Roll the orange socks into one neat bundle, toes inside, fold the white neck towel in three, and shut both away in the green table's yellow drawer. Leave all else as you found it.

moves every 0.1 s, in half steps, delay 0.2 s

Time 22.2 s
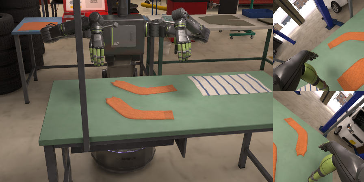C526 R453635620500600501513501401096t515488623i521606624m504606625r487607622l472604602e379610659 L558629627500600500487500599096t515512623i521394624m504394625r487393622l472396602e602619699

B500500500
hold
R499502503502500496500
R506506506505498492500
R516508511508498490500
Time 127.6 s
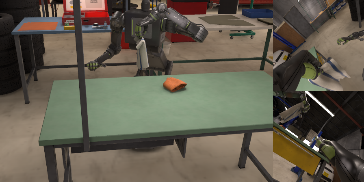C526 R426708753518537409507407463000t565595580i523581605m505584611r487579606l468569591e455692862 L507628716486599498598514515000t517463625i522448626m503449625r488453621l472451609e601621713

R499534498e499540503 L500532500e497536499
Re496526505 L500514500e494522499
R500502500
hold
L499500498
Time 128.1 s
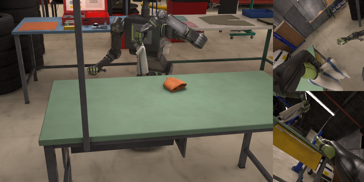C526 R426716753518537409507407464000t565595580i523581605m505584611r487579606l468569591e455703862 L507637716486599498598514515000t517463625i522448626m503449625r488453621l472451609e601631713

hold
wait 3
Rl499495503
Rl501495503
Rl502496503
Rl503500503
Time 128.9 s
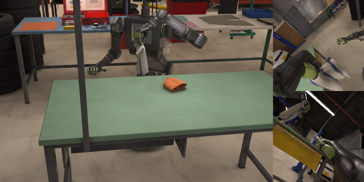C526 R427716753518537409507407463000t565595580i523581605m505584611r487579606l468566592e455703862 L507637716486599498598514515000t517463625i522448626m503449625r488453621l472451609e601631713

Rl500510502
Rl499510502
Rl498511502
Rl499506502
Rl500505502
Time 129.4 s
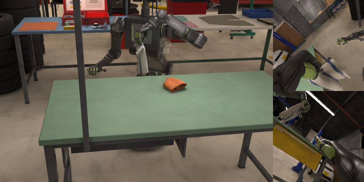C526 R427716753518537409507407463000t565595580i523581605m505584611r487579606l469573596e455703862 L507637716486599498598514515000t517463625i522448626m503449625r488453621l472451609e601631713

Rl500504502
Rl500504502
Rl499504501
R501498497l499504501
R509496480497500499500l499504501 L500496500
R519490458492500498500l500504501 L500492500
R531484432486502497500l500504501 L500488500
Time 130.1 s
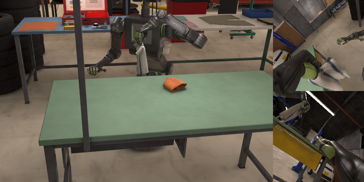C526 R427716753518537409507407463000t565595580i523581605m505584611r487579606l468582600e455703862 L507637716486599498598514515000t517463625i522448626m503449625r488453621l472451609e601631713

R539482415482502497500l500504501 L499486498
R544480407482502497500l499504501 L499484498
R544478407482502497500l499504501e521524416 L500484500
R542478405482502497500l499504500e522520414 L500484500
R544480407482500497500l500504500e523514408 L498484501
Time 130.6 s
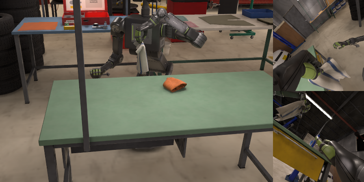C526 R435712734517525405505403476000t565595580i523581605m505584611r487579606l468590602e461710846 L507634716486599498598514515000t517463625i522448626m503449625r488453621l472451609e600630712

R544480407481500495500l500504500e514508409 L498484501
R541480406481502495500l500504500e497502415 L500484500
R533484413485502498500l499504500e483498423 L500484500
R526488420487502498500l499504499e478494427 L499484503
R518492427490500499500l499505499e476490430 L499484503
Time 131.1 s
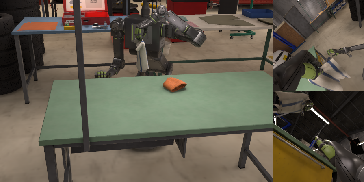C526 R447706708517506402501400494000t565595580i523581605m505584611r487579606l467596602e464713822 L507630716486599498598514515000t517463625i522448626m503449625r488453621l472451609e599628712

R512494436493500500500l499505499e478486434 L498484501
R507496451494500499500e482486448 L498486501
R505498466l499504498e484490463 L499490503
R501498483l499505498e489494483
hold
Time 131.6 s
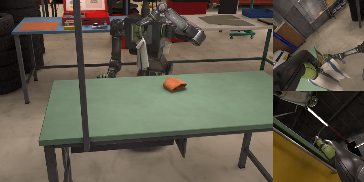C526 R452704689516497401500400503000t565595580i523581605m505584611r487579606l466604601e459710803 L507626716486599498598514515000t517463625i522448626m503449625r488453621l472451609e597626712

Rl500504498
Rl499505497
hold
Rl499503497
Rl500501499 L498498504
R498496504
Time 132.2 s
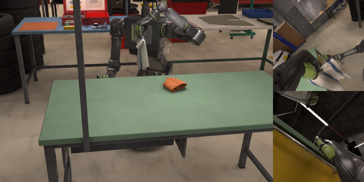C526 R452704687517497401499400503000t565595580i523581605m505584611r487579606l464613596e457709801 L507626716486599498598514515000t517463625i522448626m503449625r488453621l472451609e597626712

hold
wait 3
R500498500
R500498496
R501496490
R501496490
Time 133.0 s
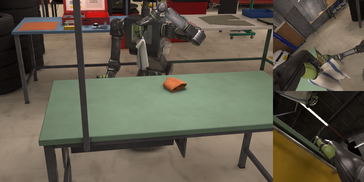C526 R452704687517497401499400503000t565595580i523581605m505584611r487579606l464612597e457709801 L507626716486599498598514515000t517463625i522448626m503449625r488453621l472451609e597625712

R501498490
R501496490
R501496490
R502498492
R502498492e494496490
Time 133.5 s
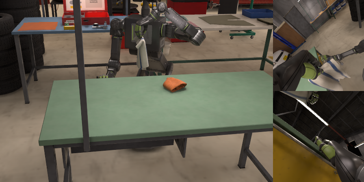C526 R453703684517497401499400503000t565595580i523581605m505584611r487579606l464612597e457708798 L507626716486599498598514515000t517463625i522448626m503449625r488453621l472451609e597625712

R501498490e489496490
R501500490e490494487
R501500490e493494488
R500502493
R500504493
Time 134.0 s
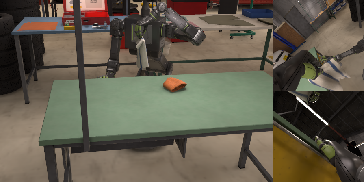C526 R453704681517497401499400503000t565595580i523581605m505584611r487579606l464612597e456707795 L507626716486599498598514515000t517463625i522448626m503449625r488453621l472451609e597625712

R501506494
R501506494
R501506494
R500506496
R501508497
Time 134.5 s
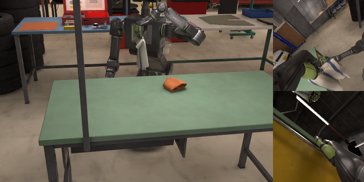C526 R454705678517497401499400503000t565595580i523581605m505584611r487579606l464612597e455705791 L507626716486599498598514515000t517463625i522448626m503449625r488453621l472451609e597625712

R501510497
R499510498
R498508501
R499508503
R499506503
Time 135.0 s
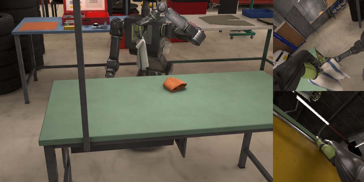C526 R454708677517497401499400503000t565595580i523581605m505584611r487579606l464612597e455704788 L507626716486599498598514515000t517463625i522448626m503449625r488453621l472451609e597625712

hold
hold
hold
R498498504
R498500508503500501500
R498502513
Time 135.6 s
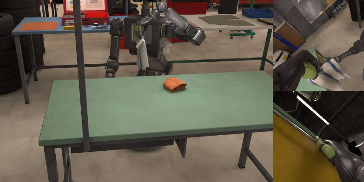C526 R454710677517497401499400503000t565595580i523581605m505584611r487579606l464612597e455703787 L507626716486599498598514515000t517463625i522448626m503449625r488453621l472451609e597625712

R500502514503500501500
R498502515506500501500r500499500
R495502519 L498496504
R498500523503500501500
R497500525503500501500
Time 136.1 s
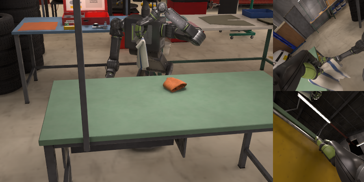C526 R454710679517502401501400498000t565595580i523582606m505584611r487580607l464612597e455705792 L507626715486599498598514515000t517463625i522448626m503449625r488453621l472451609e597625712

R496502528502500499500e511512526
R496502528500500500500e514510522
R496502528500502500500e511508521
R496502528500502500500e509508523
R496502528500500500500e509508523
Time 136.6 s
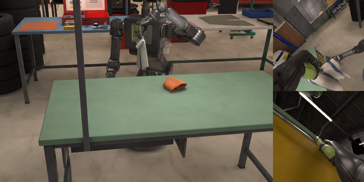C526 R453711681517508402501400492000t565595580i523583607m505584611r486580607l464612597e457708797 L507626716486599498598514515000t517463625i522448626m503449625r488453621l472451609e597625711

R495502526500500500500e508508521
R495502526500500500500e510508520
Re508504514
R497502518
L498498504
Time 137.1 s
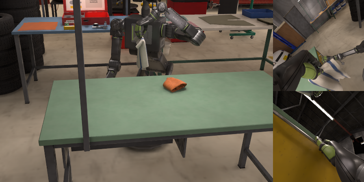C526 R453711684517512402502401488000t565595580i523583607m505584611r486580607l464612597e458710802 L507626716486599498598514515000t517463625i522448626m503449625r488453621l472451609e597625711

hold
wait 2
R495502526500500500500
R494502539504500500500
R492502555510502501500e509514560
R489502566514502503500e506512574
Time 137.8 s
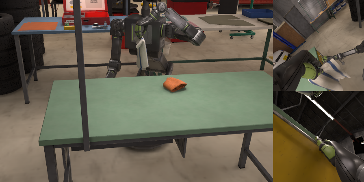C526 R452711685517514402503401486000t565595580i523583607m505584611r486581607l464612597e458710804 L507626715486599498598514515000t517463625i522448626m503449625r488453621l472451609e597625711

R487502581510500501500e498510584
R486502591502500499500e498506584
R485502594498500501500
R485502594498500501500
R485504594499500498500
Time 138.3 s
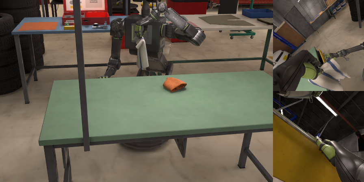C526 R450711700516526405504403474000t565595580i523584607m505584611r486581607l464612597e457712822 L507626716486599498598514515000t517463625i522448626m503449625r488453621l472451609e597625711

R485504594499500498500
R485502594e505484580
R485502594497500499500
R485504594500500500500
R485504594
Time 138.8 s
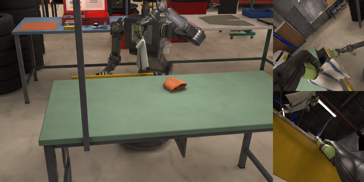C526 R447712721516529406505404471000t565595580i523585607m505584611r486582607l464612597e456710843 L507626716486599498598514515000t517463625i522448626m503449625r488453621l472451609e597625711

R485502594499502498500i500495498
R484502592i500495498e532474560
R486504584497500499500e532476551
R488504571
R490504556
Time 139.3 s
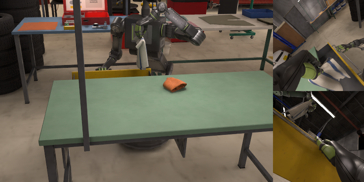C526 R443712743516532407505405468000t565595580i523585607m505584611r486582607l464612597e459703861 L507626716486599498598514515000t517463625i522448626m503449625r488453621l472451609e597625711

R492504540
R495504526
hold
hold
hold
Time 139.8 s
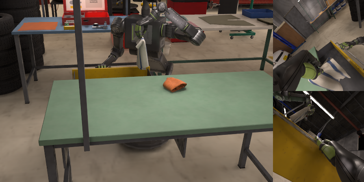C526 R442712753516533407506406468000t565595580i523585607m505584611r486582607l464612597e461700868 L507626716486599498598514515000t517463625i522448626m503449625r488453621l472451609e597625711

R496498512 L498492504
R496486512e506482501 L498480504e500482500
R497468514e506464501 L498464504e500464500
R498450513i500498498r500498498e508454502 L498450504e500454500
R497444511e508454502 L499448503e497452499
R499450506i500499500e506456499 L499450503e500454500
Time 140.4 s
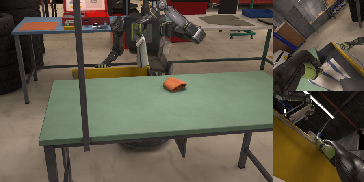C526 R441709753516533407506406467000t565595580i523582607m505584611r487579608l464612597e461696868 L506622716486599498598514515000t517463625i522448626m503449625r488453621l472451609e597621711

R499462498e504460495 L500462500e503460501
R501478497e501470494 L501478497e504472502
Re501488497
hold
hold
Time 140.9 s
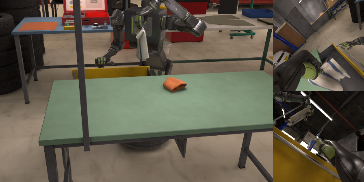C526 R441697755516531406505405469000t565595580i523580605m505584611r487578606l464612597e462685868 L506611716486599498598514515000t517463625i522448626m503449625r488453621l472451609e597610712

hold
hold
hold
hold
hold
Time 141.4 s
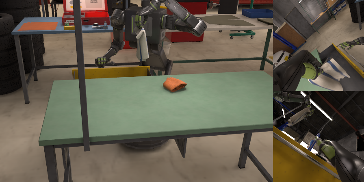C526 R441697754516531406505405470000t565595580i523580605m505584611r487578606l464612597e462685868 L507611716486599498598514515000t517463625i522448626m503449625r488453621l472451609e597610712

hold
L501522502
L501548502501500497500
L503578501
L506596501501500497500
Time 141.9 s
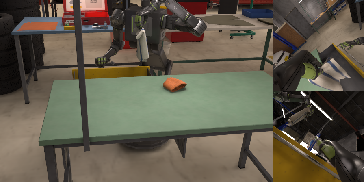C526 R441697754516531406505405470000t565595580i523580605m505584611r487578606l464612597e462685868 L506611716486599498598514515000t517463625i522448626m503449625r488453621l472451609e598611712

L507606503
L505606504501500497500
L505606504
L504604502501498497500e530538522
L507604503501498497500
